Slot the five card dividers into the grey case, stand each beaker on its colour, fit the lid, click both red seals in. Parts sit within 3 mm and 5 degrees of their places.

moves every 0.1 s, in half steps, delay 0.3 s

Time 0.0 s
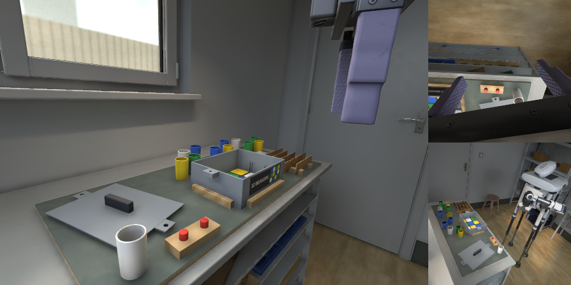C513 R532503301500600500456500410110e558465217

hold
B501499500
B503495500
B505489500
B507484500
B510479500
B513475500
B515470501
B516467501
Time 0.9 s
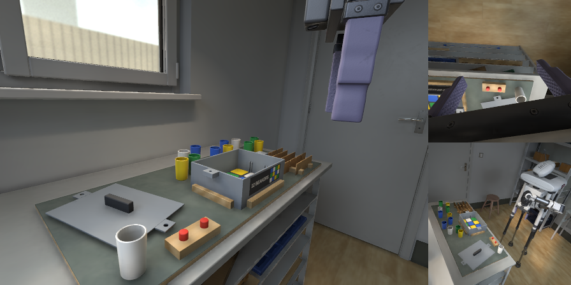C513 R531503305500600500456500410110e558465221

B517464500
B519461500
B520459500
B521458500
B521458500
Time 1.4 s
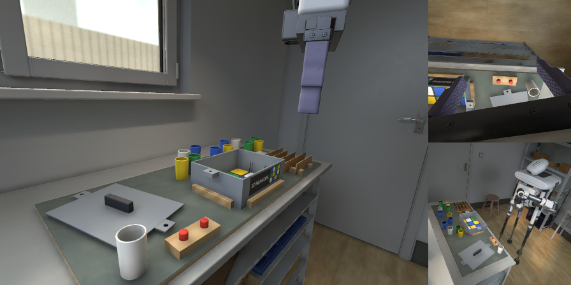C513 R531503323500600500457500410110e558465239

B521458501
B520458501
B519459500
B519462500
B518465500
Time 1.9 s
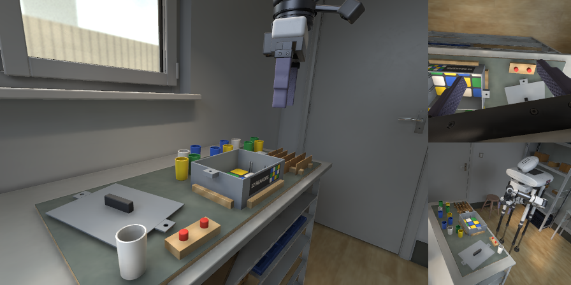C513 R531503349500600500457500410110e558465265

B516467501
B514471501
B512475500
B510480500
B507485500
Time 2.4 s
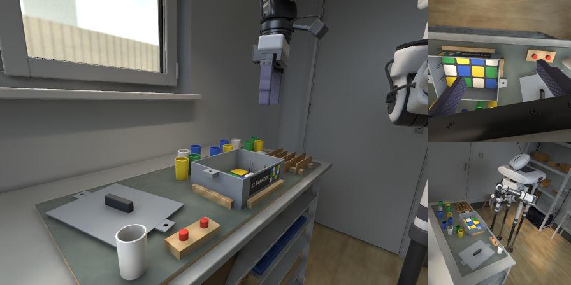C513 R530503371500600500457500410110e558465287

B505490500
hold
hold
hold
hold
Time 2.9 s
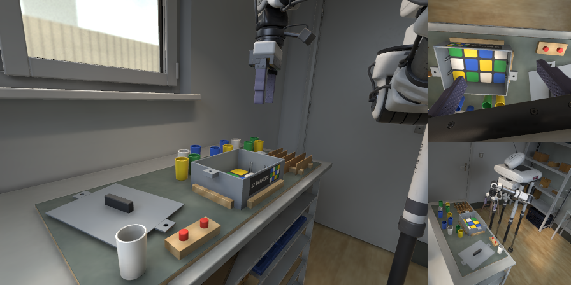C513 R530503382500600500457500410110e557465299

hold
hold
hold
R506506510500496500460
R514512522500490500460
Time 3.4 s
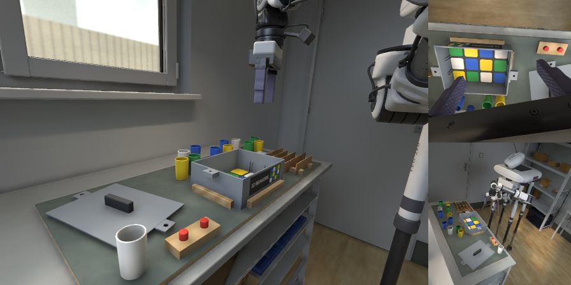C513 R530503382500600500457500410110e557465299

R527524540500480500460
R541534557500472500460
R549540569500466500460e453492541
R551544575500464500466e428516552
R550546576502464499500e422522563
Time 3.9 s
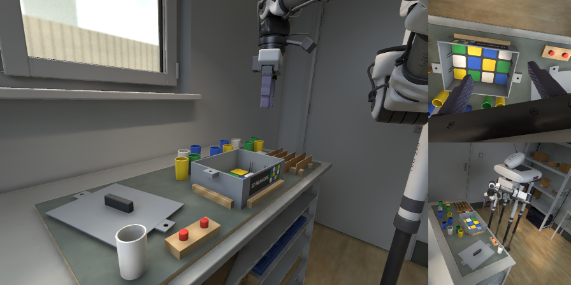C513 R534507389500600500467500406078e556463301

R551544577503464500500e428514573
R553544576501462502500e429514583
R553544576500462500500e428518591
R553544576502462499500e438514602
R553546576503462500500e446514605
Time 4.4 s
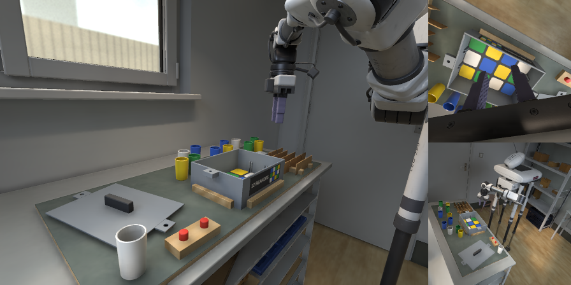C513 R549519409500600500500500400036e539464317

R553544576503462500500e455514613
R553544576502462499500e466506617
R550544576502462499500e473520621
R550544576501462502500e480520621
R553546576503464500500e493510617
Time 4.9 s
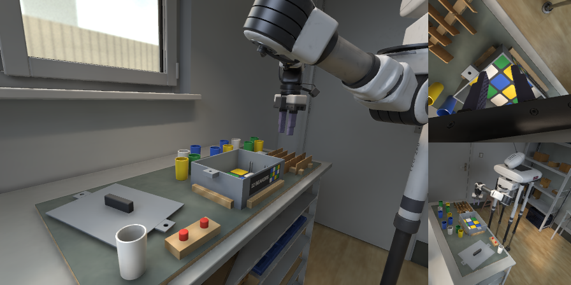C513 R563531429500600500535500406036e523467345

R553544576502464499500e505502615
R549544571502464499500
R542542564500468500500
R531532545500478500500
R518520527503486500500
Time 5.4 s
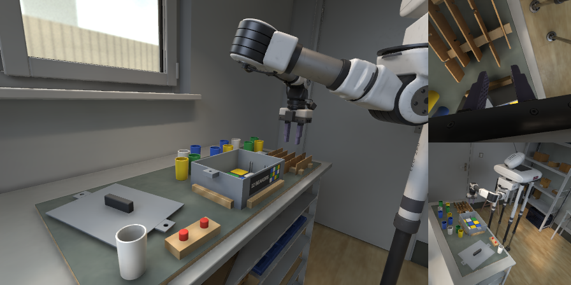C513 R578544450500600500564500423036e519470378

R508510512
hold
R500500500500500500500
hold
R501500502500500500490
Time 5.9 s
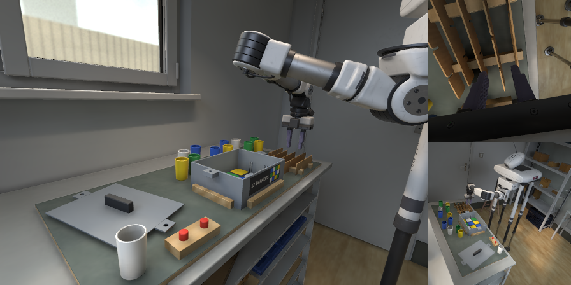C513 R584550458500600500575500434036e522472394

R507506508
R513514518
R525526534500502500500
R534540545500504500500
R527550535
R516556518
R507556508502500499500
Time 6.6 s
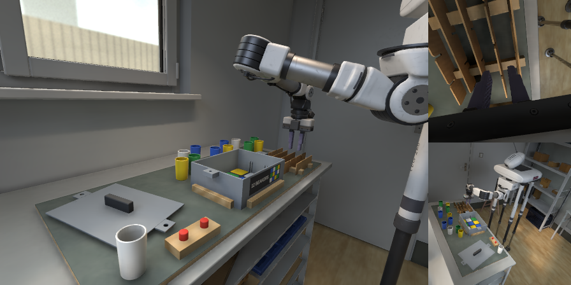C513 R586553462500600500575500434026e524474401

R503552503
R500540500
R500528500500500500474
R500516500
hold
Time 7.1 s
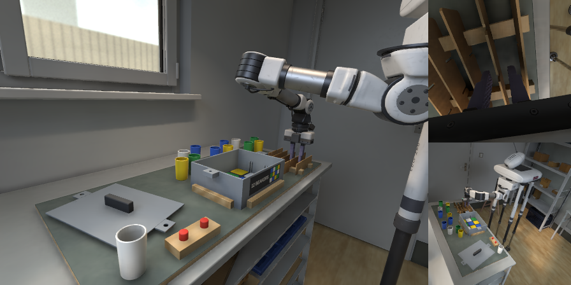C513 R591568467500600500574500433026e526482410

hold
hold
hold
hold
hold
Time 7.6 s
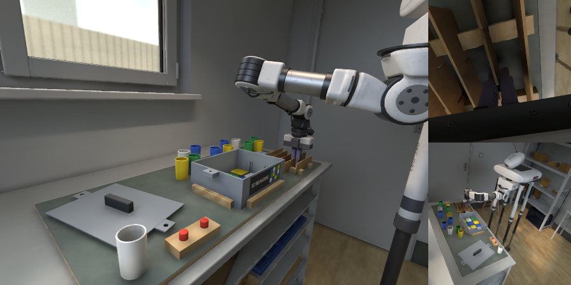C513 R591572468500600500574500433003e526484411

R500488500
R500470500
R499444498
R496424495
R485410486
R473408475500498500500
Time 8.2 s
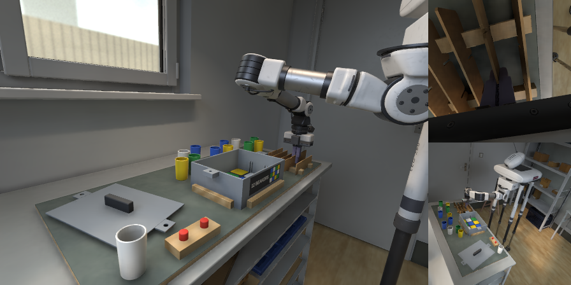C513 R591567468500600500574500433002e526482410

R456422459500496500500
R440442446499494498500
R429466437497494500500
R424484431498494501500
R423494429498494501500
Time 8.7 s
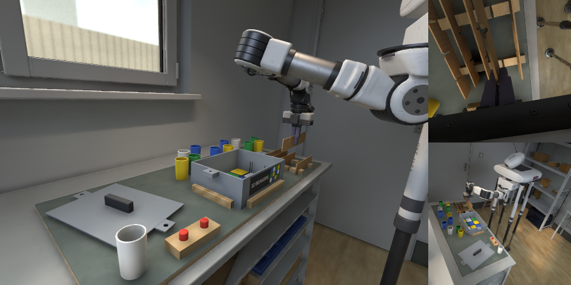C513 R583545461500600501575500434002e524470397

R421498428500494500500
R420500429500494500500
R420500429498492501500e507516386
R423500429498492501500
R423500429498494501500
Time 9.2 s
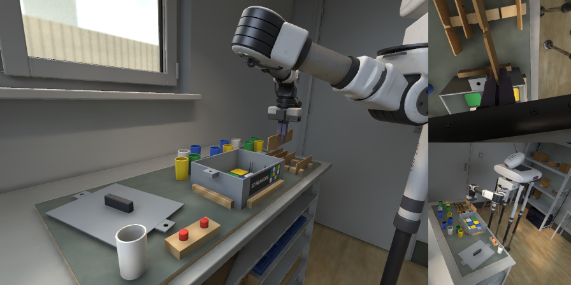C513 R562541442500600501579500439002e519469366

R423502429498494501500
R423506429500494500500
R428514435500494500500
R437518443
R459520462498496501500
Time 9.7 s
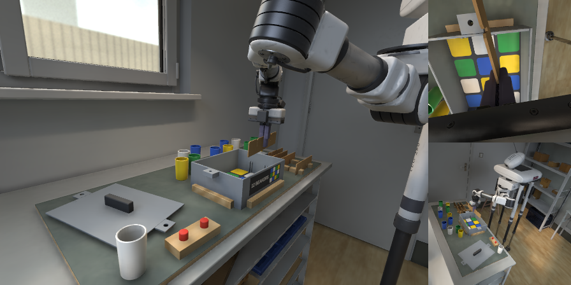C513 R541542423500600501583500444002e524473337

R477520480
R491514492
hold
hold
hold
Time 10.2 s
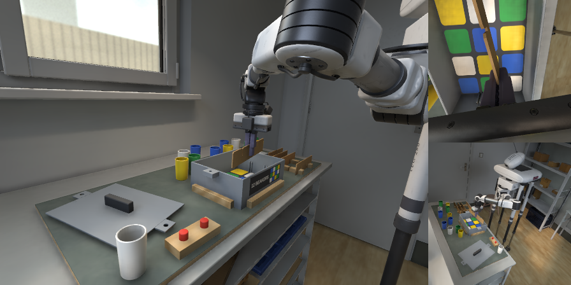C513 R529546412500600500585500447002e530477322

R501502502499500498500
R500508500
R500518500
R500526500500504500500
R500528500500512500500
R500528500500520500500
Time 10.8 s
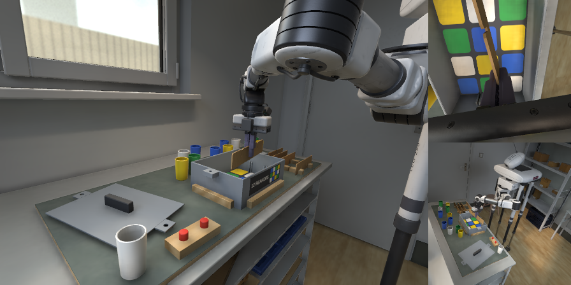C513 R529547412500600500585500447002e530477323

R500524500500522500500
R500524500500518500500
R500526500500510500500
R500528500
R500530500
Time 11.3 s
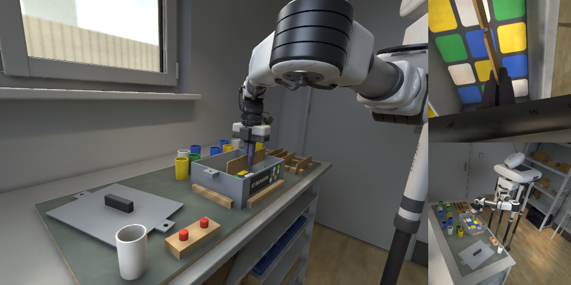C513 R529555412500600500577499437002e528481323

R500534500
R500536500
R500534500
R500532500
R500528500500500500514
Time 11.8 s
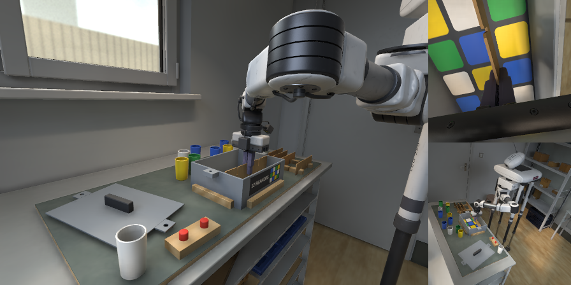C513 R529563412500600500574499433002e527485324

R500518500
hold
R500502500
hold
hold
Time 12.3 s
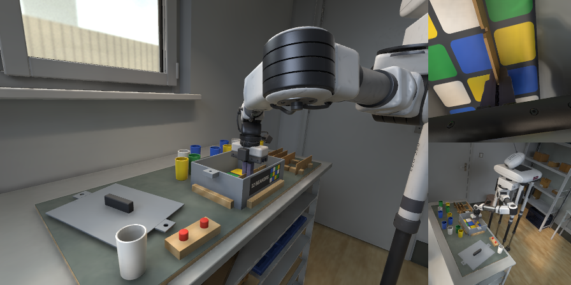C513 R529570412501600500574499433002e526489325

hold
hold
hold
hold
hold
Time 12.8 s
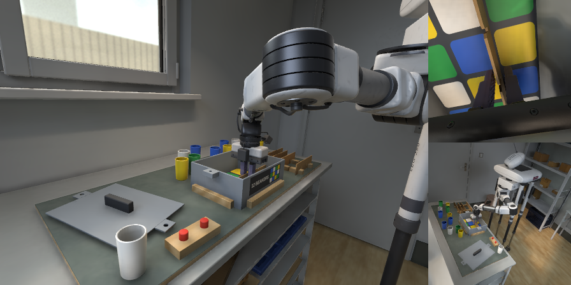C513 R529571412501600500574499433016e526490325

R500486500
R500466500
R500438500
R500416500
R502402506
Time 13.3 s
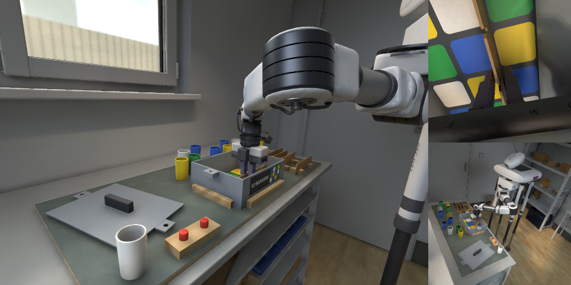C513 R529570412501600500574499433016e526489325

R509402516500500500514
R521428543
R533462569
R542490588
R547508597
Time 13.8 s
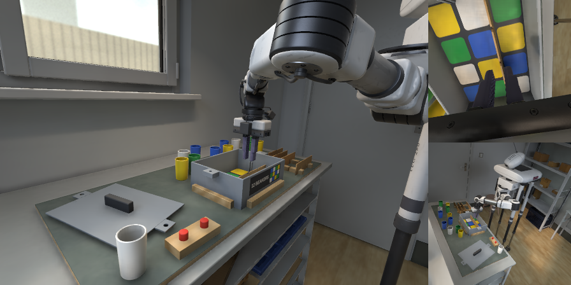C513 R530547414500600500574500433016e529477324

R550514600
R550514600
R548514598e481514615
R550514600e488516614
R550516600
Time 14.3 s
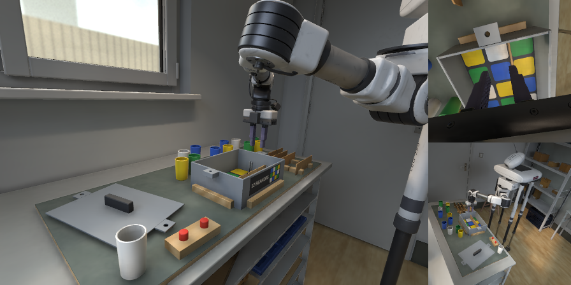C513 R541544437500600499574499433030e520473350

R550516597
R547516591
R541516584503502500500
R530516562
R519512537
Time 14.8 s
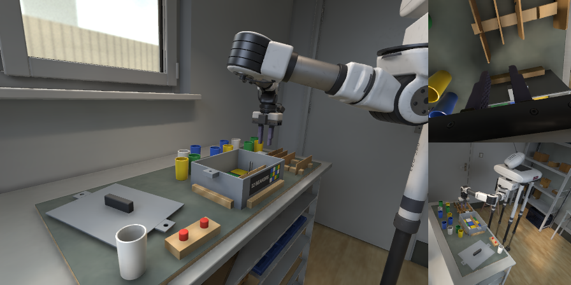C513 R555548463500600499574499433030e518477382

R507506515
hold
R500500500
hold
R501500502500500500496
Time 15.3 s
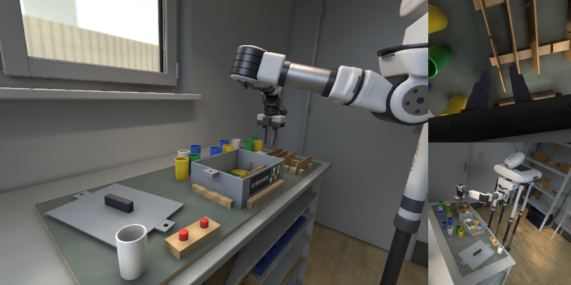C513 R562552477500600500574500433030e521479398

R507506508
R513512518
R526524536
R534536545
R530548538
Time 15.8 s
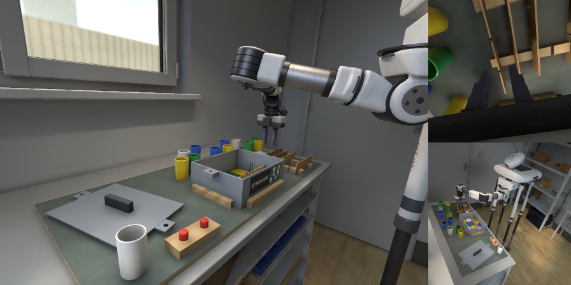C513 R563553479500600500574500433027e521480399

R518554524
R506554510
R503550503
R500540500
R500528500
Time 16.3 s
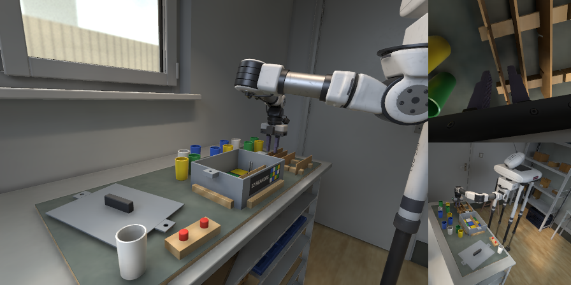C513 R569564487500600499574499433026e525486410

hold
R500502500
R500500500500500500474
hold
R500502500
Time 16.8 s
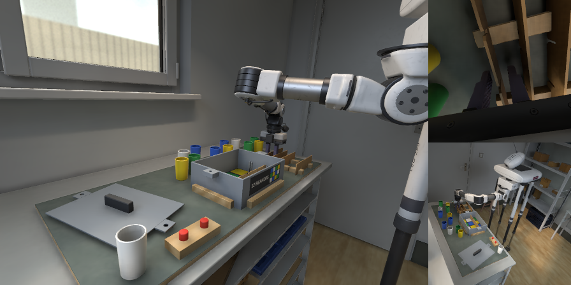C513 R570572487500600500574500433026e526491411

hold
hold
hold
hold
hold
R500488500
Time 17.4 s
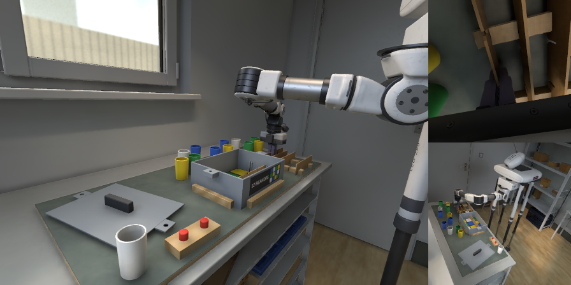C513 R570572487500600500574500433002e526491412

R500470500
R499444498
R496424495
R488410486500498500500
R478408472
R462422453499496498500
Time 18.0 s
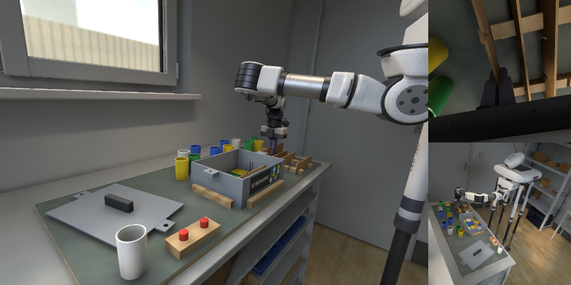C513 R569564487500600500574500433002e525487411

R451442437499494498500
R441466426500494500500
R436484420500494500500
R434496417497494500500
R434500417497494500500
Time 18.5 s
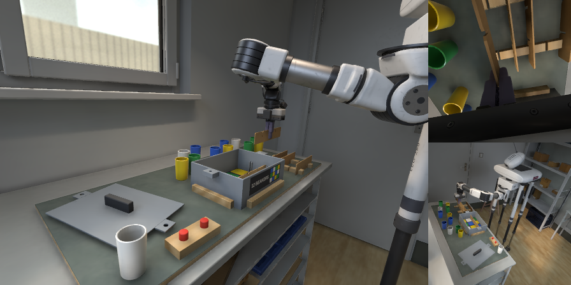C513 R560543476501600500576500435002e522476397

R435500419500494500500
R435500419500494500500
R434500417498492501500
R434502417498492501500
R435504419500494500500
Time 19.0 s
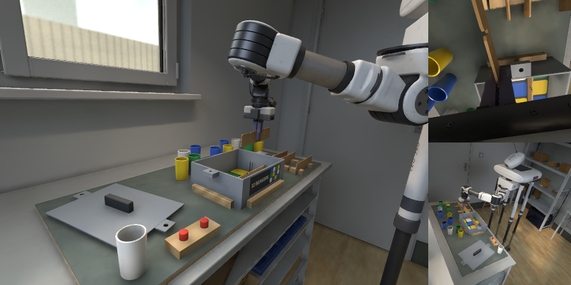C513 R542542454501600500580500440002e518474369

R436506420500494500500
R439512426500494500500
R446520435
R465522456497496500500
R482520476
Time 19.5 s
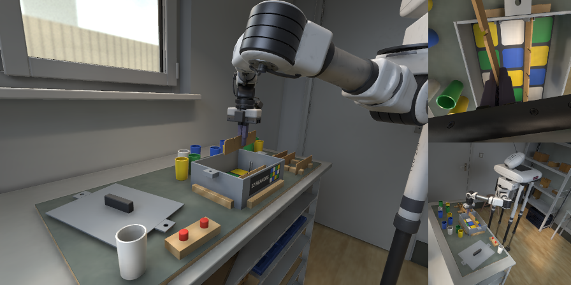C513 R524543432501600501583500445002e521475343

R492512491
hold
R500500500
hold
hold
